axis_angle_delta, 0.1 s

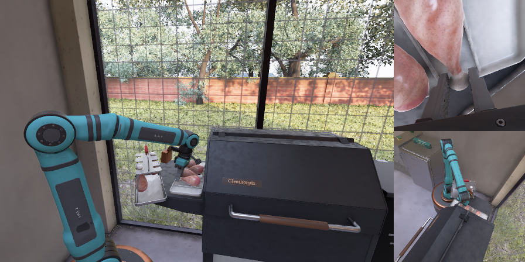R 432 189 883, -25 1 -97, -50 -86 12, 26. Base. Camera 303 -665 1380, 25 93 -26, 97 -26 1

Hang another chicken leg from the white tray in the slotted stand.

position: 0.4 0.3 3.4; rotation: -0.26 -0.94 -0.20 0.1; gripper: 2.4
base: 0.0 0.0 0.0
